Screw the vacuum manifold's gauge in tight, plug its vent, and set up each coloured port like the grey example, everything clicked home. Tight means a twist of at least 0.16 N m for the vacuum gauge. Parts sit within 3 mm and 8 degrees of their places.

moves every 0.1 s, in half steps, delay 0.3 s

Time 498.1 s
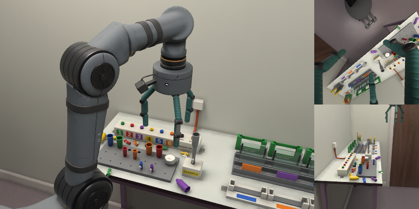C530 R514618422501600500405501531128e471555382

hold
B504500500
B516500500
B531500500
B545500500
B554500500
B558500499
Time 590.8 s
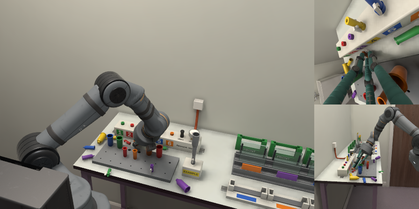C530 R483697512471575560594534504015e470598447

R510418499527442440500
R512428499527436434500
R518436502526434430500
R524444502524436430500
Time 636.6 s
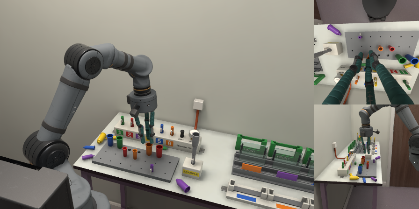C530 R498674479509599494406506467023e452577445

R503528490500506504500
R500516496500504502500
hold
hold
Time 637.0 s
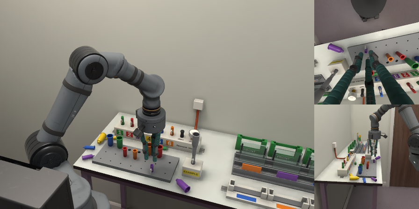C530 R501682469501600500402501479023e458578442

hold
hold
hold
R502504502
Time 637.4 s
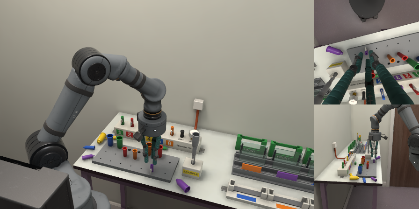C530 R501684469500600500402500481023e458579442

R504512502
R504524502
R502532502
R500534502
R500530500500500500477
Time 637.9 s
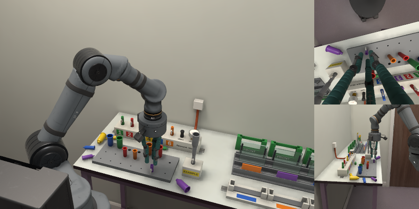C530 R502686469500600500402500481023e459580443

R500522500
R500514500
hold
hold
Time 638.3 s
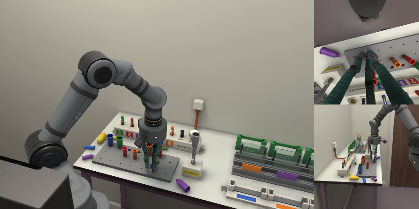C530 R502693469500600500402500481018e462582445

R500502500
hold
hold
hold
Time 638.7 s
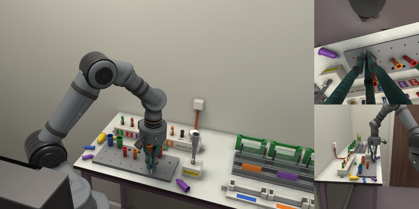C530 R502693469500600500402500481012e462583445

R500496500
R500488500
R500470502
R499454506
R496442520
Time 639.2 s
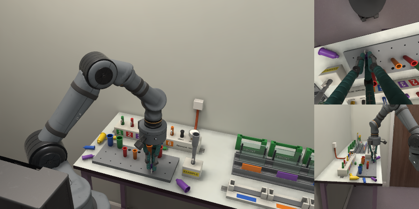C530 R502693469500600500402500481012e461582444

R491438539
R487446563
R483456588
R479472606500498502500
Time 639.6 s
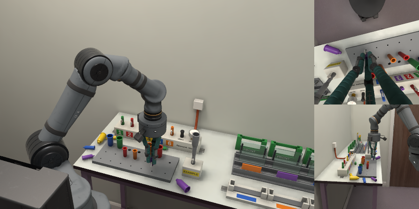C530 R501682472500600500402500481012e457578444

R476484616
R476494618e508536566
R476500620e506544568
R474502619
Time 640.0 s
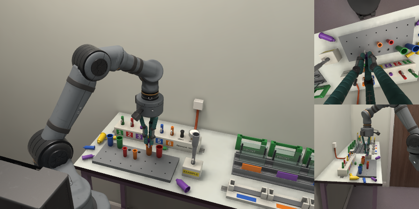C530 R497674491500600499402500480012e457581455

R478504614
R482506596
R486508571
R493510539
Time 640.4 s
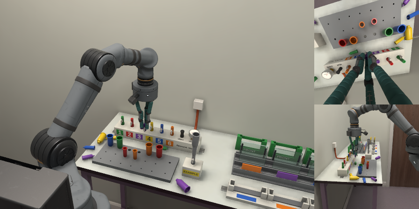C530 R491673516500600499402500480012e460590470

R499510514
R500508504
hold
hold
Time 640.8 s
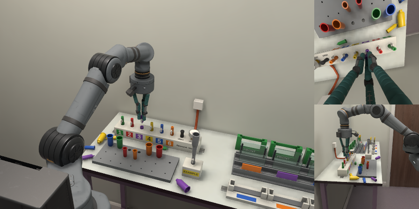C530 R488675529500600500402500480012e461595477

hold
R500500500498506498500
R500500500498512498500
R498500500500516500500
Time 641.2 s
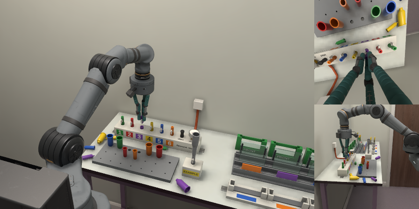C530 R488676529500600500402500480012e461595477

R498500498500516500500
R500506498500516500500
R500512500500514500500
R500516500500510500500
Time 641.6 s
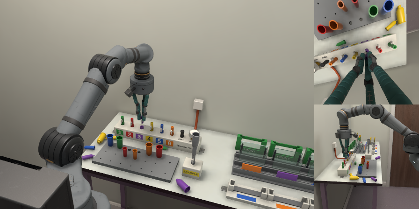C530 R488676529500600500401500489012e461596477

R500516500
R500516500
R500514500
R500514500
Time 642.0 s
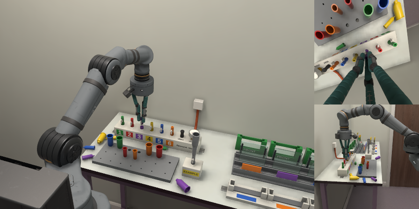C530 R488678529500600500400500498012e461597478

R500516500
R500516500
R500522500
R500528500
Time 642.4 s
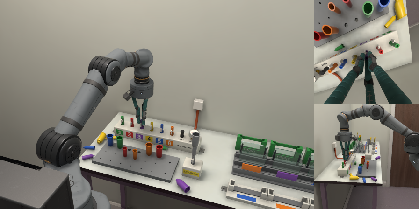C530 R488681529500600500400500498012e461598478

R502532500
hold
hold
R500520500
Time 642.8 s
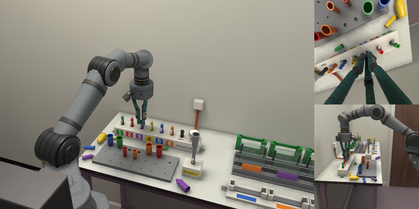C530 R488681529501600501400501498012e461598478

R500508500
R500502500
R502500500
R502498500
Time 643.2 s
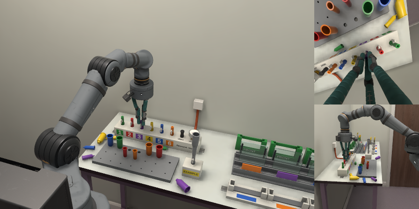C530 R488681529500600501400500498012e461598478

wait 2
R500500500
R500502500498500500511
hold
R500504500
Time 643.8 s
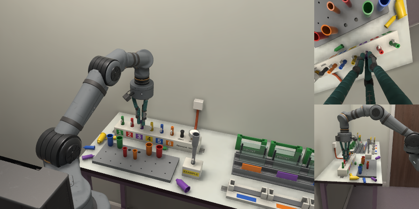C530 R488681529500600500400500498012e461598478

hold
hold
hold
R500492500
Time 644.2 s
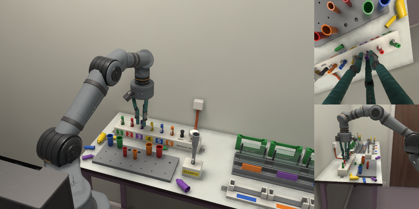C530 R488682529500600499400500498023e461598478

R500484500500500500477
R502470500
R504462496502502500500
R517462483504506500500
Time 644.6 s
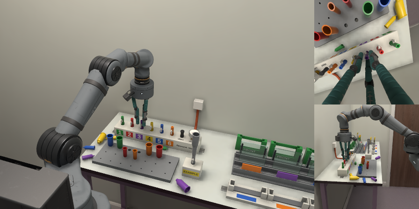C530 R488680529500600499400500498022e461597478

R533468467504512500500e505480467
R558478445508520499500e512478453
R574492428510528499500e517476440
R578508425512530499500
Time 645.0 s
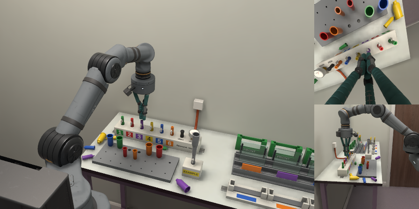C530 R492672526501600502400500503002e462593474

R567524436510528501500
R546542456508522499500
R530550471506516499500
R515546485504510500500
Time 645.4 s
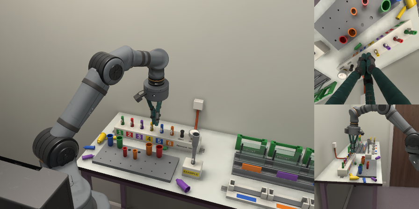C530 R507674511501599510403499523002e466589462

R505536494502506500500
R502518500
hold
R498500500
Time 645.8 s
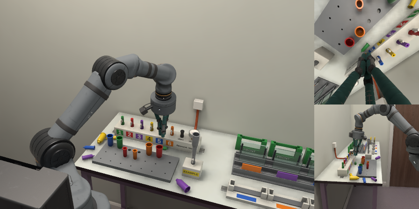C530 R512683507502599513405498531002e468592460

hold
R500502500
R500514500
R502528500500502500500
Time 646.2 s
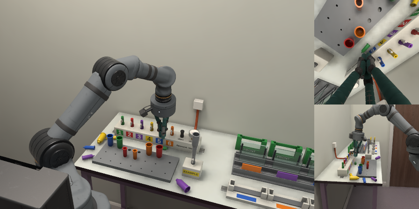C530 R512684507502599513405498531002e468592460

R500542500
R500550500
R502544500
R500532500
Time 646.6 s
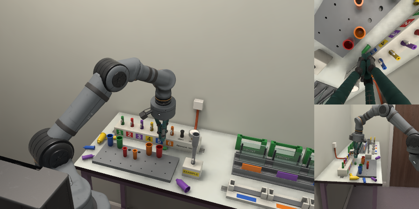C530 R512689507502599513405498532002e469594461

R500520500
R498512500
hold
R502508498
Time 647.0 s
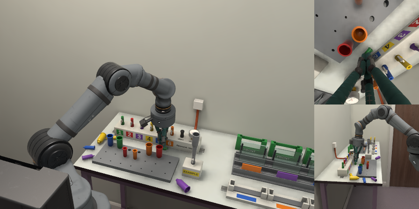C530 R512697507502599513405498532002e470597462

R499508490
R496508482
R496508478e491504487
R496508478
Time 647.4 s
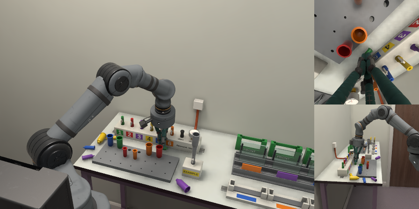C530 R511697506502599514405498532002e470597461

hold
hold
hold
hold
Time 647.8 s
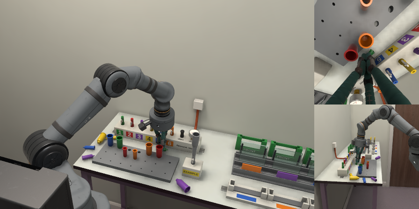C530 R511697503503599514405498532002e469597458

R500506498
hold
R500500498
R500490500500502498500
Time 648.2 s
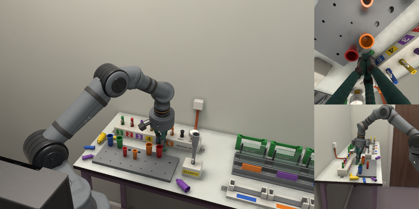C530 R511697503502599514405498532002e469597459

R500468500498506496500
R498446500495516490500
R496434500492536475500
R490430503490554459524
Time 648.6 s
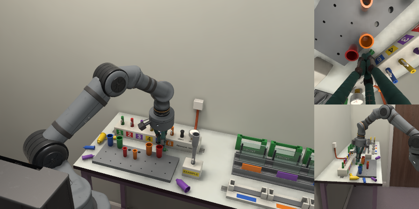C530 R511694503504599513406499534002e467595458

R487430507494562448500
R485436509499564446500
R483464513504556448500
R479498516506546453500
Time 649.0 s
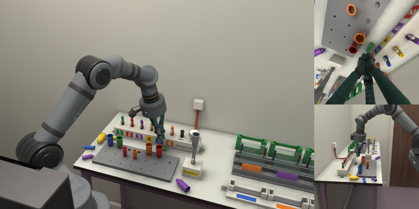C530 R509680503532595503426523563006e451589458

R481540516512544451500e443578537
R487572511516544447500
R490572505511530461500
R496554502
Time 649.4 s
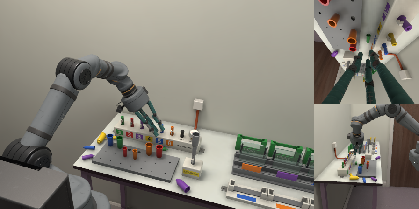C530 R505678506562578490466537586026e437598463

R502528500
hold
R498502500
hold
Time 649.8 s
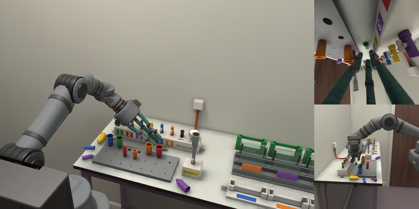C530 R504690507573567485485537592026e433611469

R500500500500500500474
R502494500501498508500
R506488499500494518500
R516486499497490536500
